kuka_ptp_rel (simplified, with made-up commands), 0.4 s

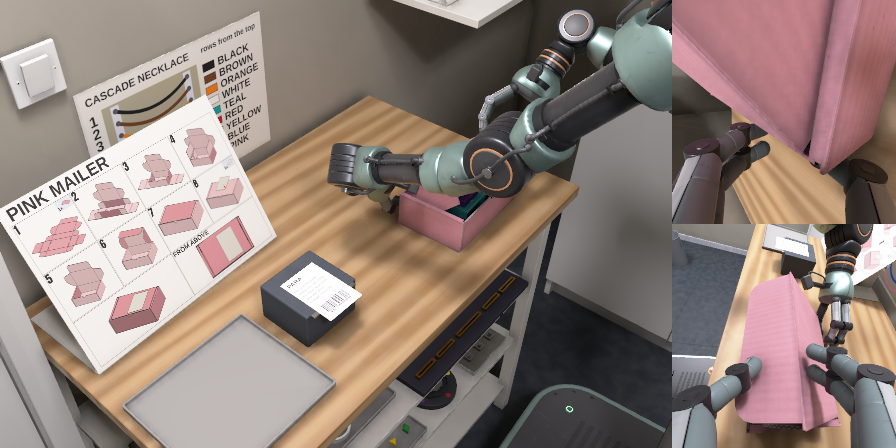R joints -9 -5 113 42 -90 -3, 408 -50 169, 19 72 -67, 96 0 27, 43, tips 0 -30 145, 12 30 147, -12 30 146. L joints 32 -1 36 51 -77 -105, 540 53 48, -3 -76 -65, -4 65 -76, 27, tips 0 23 146, 12 -21 147, -12 -21 146. Torso joints 854. Base. Camera -62 1018 927, 48 -59 -65, -78 -62 -1

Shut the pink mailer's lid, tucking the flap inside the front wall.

R: PTP_REL {A1 -6.19, A2 0.23, A3 -0.62, A4 2.99, A5 13.29, A6 -14.44}
R: GRIP(42.5)
L: PTP_REL {A1 0.15, A2 0.00, A3 -0.28, A4 0.02, A5 0.07, A6 -0.09}
L: GRIP(27.2)
